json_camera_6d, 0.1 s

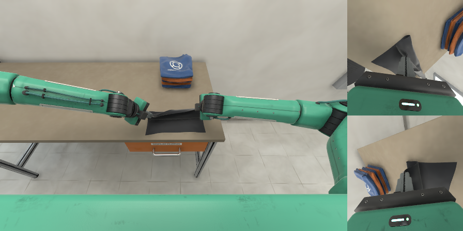R 139 -36 707, -1 0 100, -1 100 0, 2. L -119 -2 682, 38 16 91, 49 -87 -5, 2. Base. Head 0 52. Camera 1407, 0 -61 -79
{"right": {"position": [0.139, -0.036, 0.707], "rotation": [1.000, 0.007, 0.006, -0.007, 1.000, -0.004], "gripper": 0.002}, "left": {"position": [-0.119, -0.002, 0.682], "rotation": [-0.781, -0.467, 0.414, 0.492, -0.869, -0.052], "gripper": 0.002}, "base": [0.000, 0.000, 0.000], "head": [-0.001, 0.907]}

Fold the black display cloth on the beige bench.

{"right": {"position": [0.139, -0.062, 0.706], "rotation": [1.000, 0.008, 0.005, -0.008, 0.999, -0.031], "gripper": 0.000}, "left": {"position": [-0.118, -0.030, 0.681], "rotation": [-0.819, -0.417, 0.395, 0.454, -0.891, 0.001], "gripper": 0.000}, "base": [0.000, 0.000, 0.000], "head": [-0.001, 0.907]}
